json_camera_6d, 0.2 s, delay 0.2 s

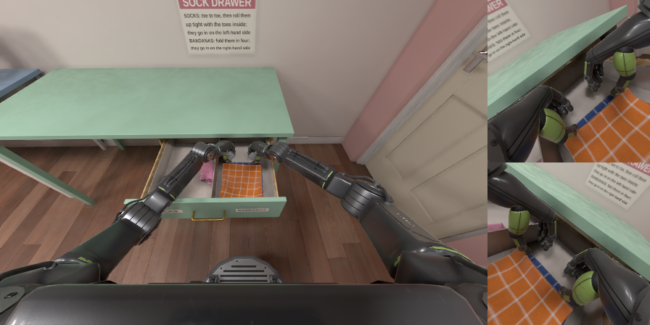R 42 -21 811, -24 52 82, -33 -84 44, 27, tips 15 26 124, 21 68 125, 4 68 125, -13 69 122, -27 71 109. L -62 -26 810, 23 51 83, -29 85 -44, 27, tips 15 -26 124, 21 -68 126, 4 -68 125, -13 -69 121, -28 -71 109. Base. Head 0 52. Camera 696, 0 -61 -79
{"right": {"position": [0.042, -0.021, 0.811], "rotation": [-0.915, 0.163, -0.368, -0.325, -0.839, 0.436], "gripper": 0.027, "thumb": [0.015, 0.026, 0.124], "index": [0.021, 0.068, 0.125], "middle": [0.004, 0.068, 0.125], "ring": [-0.013, 0.069, 0.122], "little": [-0.027, 0.071, 0.109]}, "left": {"position": [-0.062, -0.026, 0.810], "rotation": [0.929, 0.138, -0.343, -0.289, 0.850, -0.440], "gripper": 0.027, "thumb": [0.015, -0.026, 0.124], "index": [0.021, -0.068, 0.126], "middle": [0.004, -0.068, 0.125], "ring": [-0.013, -0.069, 0.121], "little": [-0.028, -0.071, 0.109]}, "base": [0.000, 0.000, 0.000], "head": [0.000, 0.907]}

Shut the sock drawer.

{"right": {"position": [0.044, -0.026, 0.783], "rotation": [-0.915, 0.162, -0.369, -0.325, -0.839, 0.437], "gripper": 0.028, "thumb": [0.015, 0.025, 0.124], "index": [0.021, 0.068, 0.125], "middle": [0.004, 0.068, 0.125], "ring": [-0.013, 0.069, 0.122], "little": [-0.027, 0.072, 0.109]}, "left": {"position": [-0.064, -0.030, 0.783], "rotation": [0.929, 0.136, -0.345, -0.288, 0.852, -0.438], "gripper": 0.029, "thumb": [0.015, -0.026, 0.124], "index": [0.021, -0.068, 0.126], "middle": [0.004, -0.069, 0.125], "ring": [-0.013, -0.069, 0.121], "little": [-0.028, -0.071, 0.109]}, "base": [0.000, 0.000, 0.000], "head": [0.000, 0.907]}
